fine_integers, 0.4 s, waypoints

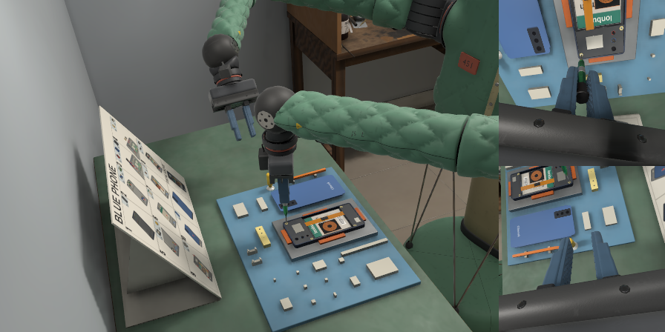R 765 -188 158, 19 68 -71, 96 -26 0, 24. L 798 9 116, 0 1 -100, 60 80 0, 12. Camera 1265 716 829, -39 -70 -60, -83 55 -10
76524,-18801,15806,-20179,-15414,-8379,2428,79838,930,11617,-9905,-29801,-78,1220

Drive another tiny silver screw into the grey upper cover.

76585,-18796,15758,-20184,-15421,-8368,2428,79915,934,11893,-8063,-30315,-81,0
